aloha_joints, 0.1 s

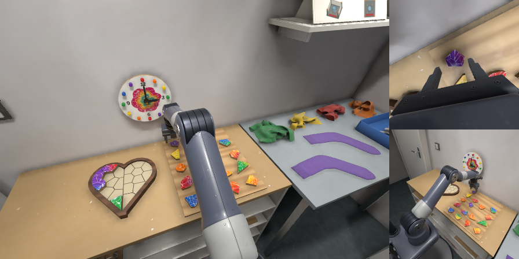R joints 0 64 44 -2 59 9, 732 -7 61, 21 -3 -98, -15 -99 -1, 68. Torso joints 472. Base. Camera 23 125 709, 73 -26 -63, -34 -94 0
[0.002, 1.116, 0.776, -0.030, 1.033, 0.162, 0.62, 0.472, 0.000, 0.000, 0.000]

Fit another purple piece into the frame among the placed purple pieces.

[0.008, 1.121, 0.770, -0.031, 1.032, 0.157, 0.62, 0.472, 0.000, 0.000, 0.000]
